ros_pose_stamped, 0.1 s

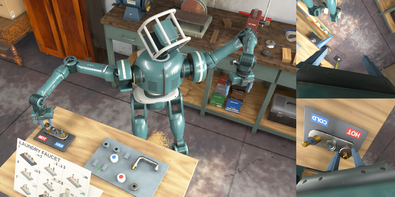R 148 -693 79, -1 0 -100, -2 -100 0, 37. L 310 354 325, 0 0 -100, 0 100 0, 110. Base. Camera 1277 -284 1384, -68 12 -72, 17 98 -1
right_pose: {position: {x: 0.1480, y: -0.6935, z: 0.0790}, orientation: {x: -1.000, y: 0.012, z: 0.005, w: 0.000}}
right_gripper: {position: 0.0369}
left_pose: {position: {x: 0.3098, y: 0.3538, z: 0.3249}, orientation: {x: -0.001, y: 1.000, z: 0.000, w: 0.001}}
left_gripper: {position: 0.1100}
base: {forward: 0.0000, left: 0.0000, turn_left: 0.000}

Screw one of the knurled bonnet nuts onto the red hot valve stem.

right_pose: {position: {x: 0.1485, y: -0.6926, z: 0.0780}, orientation: {x: -0.969, y: 0.246, z: 0.005, w: -0.001}}
right_gripper: {position: 0.0004}
left_pose: {position: {x: 0.3101, y: 0.3539, z: 0.3246}, orientation: {x: 0.000, y: 1.000, z: 0.000, w: 0.000}}
base: {forward: -0.0001, left: 0.0000, turn_left: 0.000}
